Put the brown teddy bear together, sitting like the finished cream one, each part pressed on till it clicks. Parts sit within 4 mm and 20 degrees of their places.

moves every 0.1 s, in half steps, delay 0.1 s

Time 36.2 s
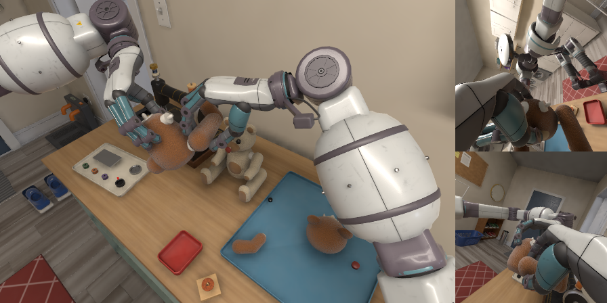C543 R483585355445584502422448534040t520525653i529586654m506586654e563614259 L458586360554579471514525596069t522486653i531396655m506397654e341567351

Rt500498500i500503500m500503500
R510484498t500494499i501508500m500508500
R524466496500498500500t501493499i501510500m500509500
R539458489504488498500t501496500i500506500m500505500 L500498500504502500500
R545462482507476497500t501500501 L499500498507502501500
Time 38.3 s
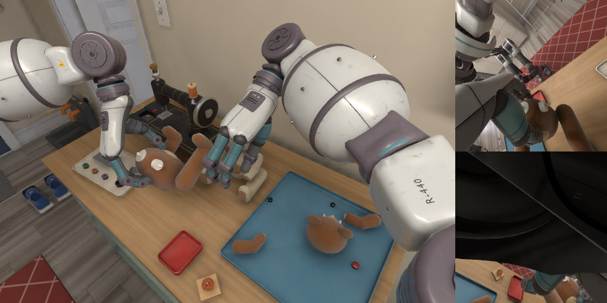C543 R498600341475595481440470426052t521521653i530594654m506595654e548561268 L447613363551585513541463583069t522486653i531396655m506397654e330573347

R504598483512454493500e480496515 L478548501533512501500
R502608486512456493500e496522511 L483544501531512502500
R501614487512462493500e501532513 L485536500529512501500
R500614489508472494500e504542514 L487528499526510499500
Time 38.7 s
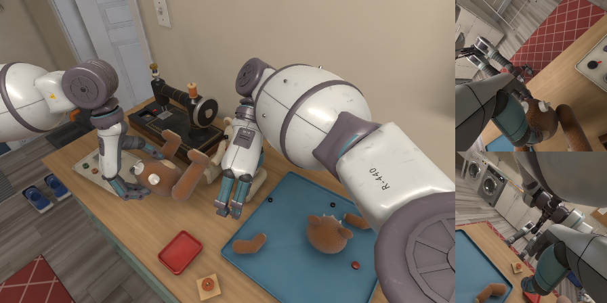C543 R500624337487598484468481407052t521521653i530594654m506595654e543560271 L443624364553580529549443566069t522486653i531396655m506397654e323580343

R499616494505484496500e503550516 L490520498522508501500
R498600496e502546514 L495512498516508502500
R501570497502498499500e502532510 L498506501511506500500
R500538500 L498500501506502499500
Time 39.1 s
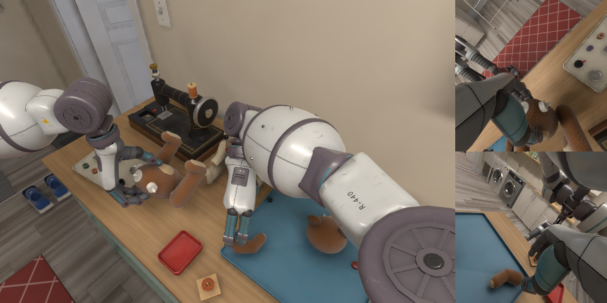C543 R500645336491599485478484404052t521521653i530594654m506595654e544568273 L441628365555575536553435555069t522486653i531396655m506397654e320582342

hold
hold
hold
hold
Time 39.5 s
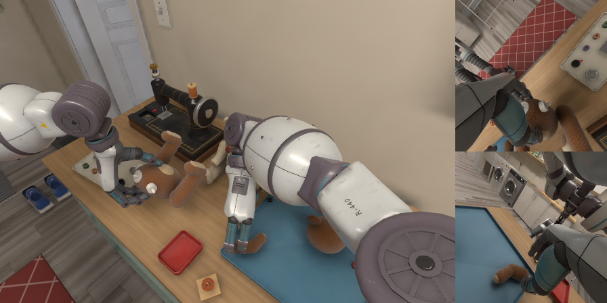C543 R500650336491599486478485404052t521521653i530594654m506595654e544570274 L441628365555574538553434552069t522486653i531396655m506397654e320582341

hold
hold
R502500499
hold
hold
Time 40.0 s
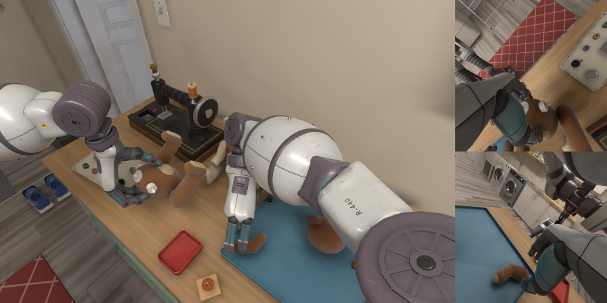C543 R500650336491599486478485404052t521521653i530594654m506595654e544570273 L441628365555574538553434553069t522486653i531396655m506397654e320582341

hold
R498518501495500498500
R496536502492500497500
R496552502492498497500
